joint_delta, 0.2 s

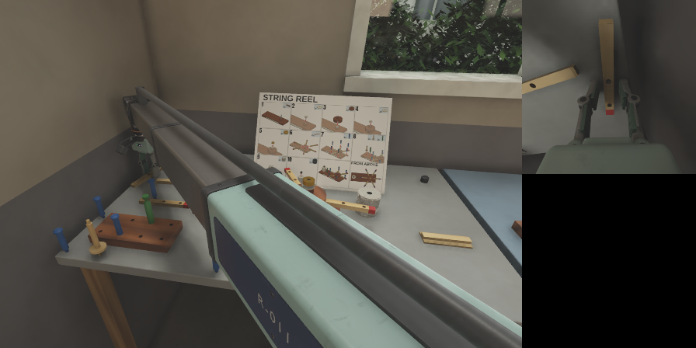R joints 50 86 275 277 0 -86 -126, 696 -777 17, 0 -1 -100, 97 -24 0, 33. Torso joints 558. Base. Camera 192 23 494, 13 -86 -49, -99 -15 0

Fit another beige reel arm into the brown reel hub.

R500500500500500500500475 B500500500
